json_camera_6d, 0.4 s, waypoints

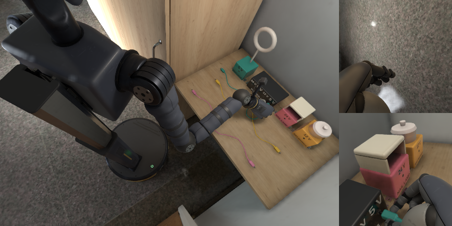R 491 -38 848, 53 -15 84, 67 68 -30, 3, tips 15 34 124, 16 59 125, 7 45 62, -10 43 56, -22 42 51. L -473 -83 1140, -37 78 50, 43 62 -65, 96, tips 15 12 123, 21 -106 124, 4 -106 125, -13 -107 122, -28 -104 102. Base. Camera 1648, 0 -40 -92
{"right": {"position": [0.491, -0.038, 0.848], "rotation": [0.520, -0.722, -0.456, 0.673, 0.675, -0.301], "gripper": 0.003, "thumb": [0.015, 0.034, 0.124], "index": [0.016, 0.059, 0.125], "middle": [0.007, 0.045, 0.062], "ring": [-0.010, 0.043, 0.056], "little": [-0.022, 0.042, 0.051]}, "left": {"position": [-0.473, -0.083, 1.140], "rotation": [0.823, 0.027, 0.567, 0.430, 0.623, -0.654], "gripper": 0.096, "thumb": [0.015, 0.012, 0.123], "index": [0.021, -0.106, 0.124], "middle": [0.004, -0.106, 0.125], "ring": [-0.013, -0.107, 0.122], "little": [-0.028, -0.104, 0.102]}, "base": [0.000, 0.000, 0.000]}

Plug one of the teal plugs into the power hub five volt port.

{"right": {"position": [0.492, -0.039, 0.849], "rotation": [0.520, -0.724, -0.452, 0.676, 0.673, -0.300], "gripper": 0.000, "thumb": [0.020, 0.056, 0.116], "index": [0.020, 0.037, 0.116], "middle": [0.006, 0.045, 0.063], "ring": [-0.010, 0.043, 0.055], "little": [-0.021, 0.041, 0.052]}, "left": {"position": [-0.472, -0.083, 1.140], "rotation": [0.823, 0.027, 0.568, 0.430, 0.622, -0.654], "gripper": 0.096, "thumb": [0.015, 0.012, 0.123], "index": [0.021, -0.106, 0.124], "middle": [0.004, -0.106, 0.125], "ring": [-0.013, -0.107, 0.122], "little": [-0.028, -0.104, 0.102]}, "base": [0.000, 0.000, 0.002]}
